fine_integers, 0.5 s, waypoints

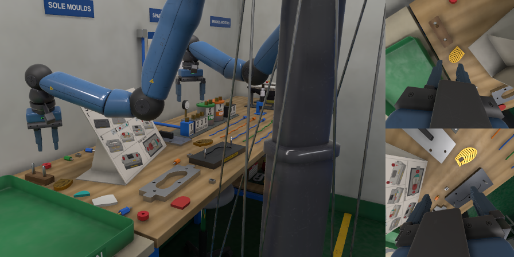R 550 51 232, 0 0 -100, 0 -100 0, 94. L 329 607 149, 20 1 -98, 5 -100 0, 35. Base. Camera -742 512 477, 91 -33 -27, -34 -94 1
55010,5113,23214,31410,1,-42,9400,32915,60703,14896,-31187,-814,-3166,3510,0,0,0

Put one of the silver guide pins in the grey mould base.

54816,5088,23325,31414,1,-3,9400,32732,60679,14980,-31181,-814,-3203,3510,1052,273,-34
